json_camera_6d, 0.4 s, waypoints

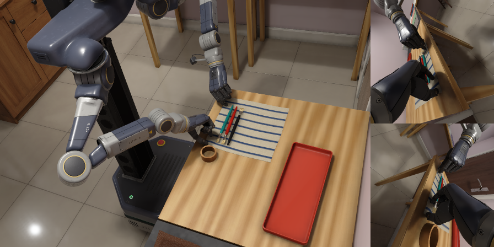R 81 52 1316, 56 68 47, 47 -73 50, 15, tips 12 25 125, 15 67 126, 6 43 74, -10 40 66, -21 39 60. L 163 -94 1429, 57 68 47, 34 -71 61, 14, tips 13 -26 125, 15 -67 126, 7 -43 74, -10 -41 66, -21 -39 59. Base. Camera 1027, -16 -66 -73
{"right": {"position": [0.081, 0.052, 1.316], "rotation": [-0.684, 0.065, 0.727, 0.466, -0.728, 0.503], "gripper": 0.015, "thumb": [0.012, 0.025, 0.125], "index": [0.015, 0.067, 0.126], "middle": [0.006, 0.043, 0.074], "ring": [-0.010, 0.040, 0.066], "little": [-0.021, 0.039, 0.060]}, "left": {"position": [0.163, -0.094, 1.429], "rotation": [-0.751, 0.188, 0.633, 0.340, -0.712, 0.615], "gripper": 0.014, "thumb": [0.013, -0.026, 0.125], "index": [0.015, -0.067, 0.126], "middle": [0.007, -0.043, 0.074], "ring": [-0.010, -0.041, 0.066], "little": [-0.021, -0.039, 0.059]}, "base": [0.000, 0.000, 0.000]}

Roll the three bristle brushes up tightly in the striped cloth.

{"right": {"position": [0.084, 0.052, 1.319], "rotation": [-0.692, 0.054, 0.720, 0.465, -0.730, 0.502], "gripper": 0.000, "thumb": [0.016, 0.043, 0.121], "index": [0.017, 0.051, 0.122], "middle": [0.006, 0.043, 0.071], "ring": [-0.010, 0.040, 0.064], "little": [-0.021, 0.039, 0.057]}, "left": {"position": [0.164, -0.089, 1.429], "rotation": [-0.760, 0.179, 0.625, 0.340, -0.710, 0.617], "gripper": 0.000, "thumb": [0.016, -0.043, 0.122], "index": [0.017, -0.049, 0.122], "middle": [0.007, -0.043, 0.071], "ring": [-0.010, -0.041, 0.063], "little": [-0.021, -0.039, 0.057]}, "base": [0.001, 0.000, 0.000]}
